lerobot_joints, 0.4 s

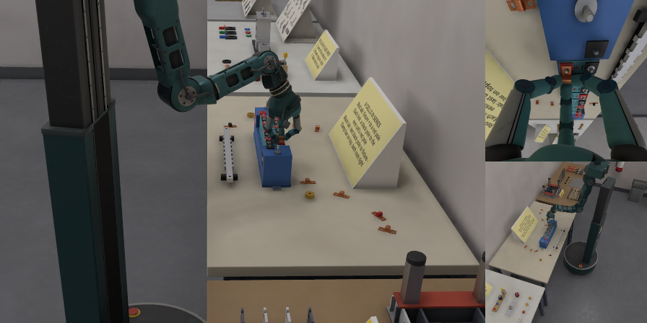R joints -41 6 100 -20 -77 -112, 382 272 123, -5 33 -94, -93 33 16, 6, tips 0 -15 152, 14 8 152, -3 2 151. Torso joints 818. Base. Camera 495 -1419 856, -12 89 -44, 99 15 3
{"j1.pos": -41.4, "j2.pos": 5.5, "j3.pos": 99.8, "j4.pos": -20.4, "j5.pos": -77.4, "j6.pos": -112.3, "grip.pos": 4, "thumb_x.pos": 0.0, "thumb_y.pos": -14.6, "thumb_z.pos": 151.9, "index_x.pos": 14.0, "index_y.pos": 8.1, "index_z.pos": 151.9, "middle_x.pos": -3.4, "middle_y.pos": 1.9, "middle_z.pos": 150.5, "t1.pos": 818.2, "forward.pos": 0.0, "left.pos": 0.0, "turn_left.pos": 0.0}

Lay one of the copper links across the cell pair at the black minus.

{"j1.pos": -41.5, "j2.pos": 5.7, "j3.pos": 100.8, "j4.pos": -20.3, "j5.pos": -78.5, "j6.pos": -112.6, "grip.pos": 10, "thumb_x.pos": 0.0, "thumb_y.pos": -19.3, "thumb_z.pos": 152.0, "index_x.pos": 17.7, "index_y.pos": 10.3, "index_z.pos": 152.0, "middle_x.pos": -7.5, "middle_y.pos": 4.3, "middle_z.pos": 150.4, "t1.pos": 818.2, "forward.pos": 0.0, "left.pos": 0.0, "turn_left.pos": 0.0}
